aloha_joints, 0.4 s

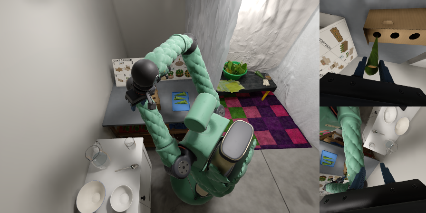R joints 149 3 -68 89 -49 104 -68, 293 243 1463, 33 9 -94, 14 98 14, 42. L joints 132 -12 -119 89 98 -84 124, 720 -263 1009, 57 39 -72, -56 83 0, 34. Torso joints 490. Base. Camera -64 474 1952, 44 -45 -78, -78 -62 -8
[2.298, -0.215, -2.068, 1.550, 1.705, -1.458, 2.173, 0.31, 2.599, 0.049, -1.195, 1.561, -0.862, 1.812, -1.194, 0.38, 0.490, 0.000, 0.000, 0.000]

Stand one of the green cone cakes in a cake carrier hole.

[2.173, -0.220, -2.063, 1.577, 1.576, -1.496, 2.267, 0.29, 2.601, 0.048, -1.194, 1.560, -0.860, 1.813, -1.193, 0.38, 0.489, 0.000, 0.000, 0.000]
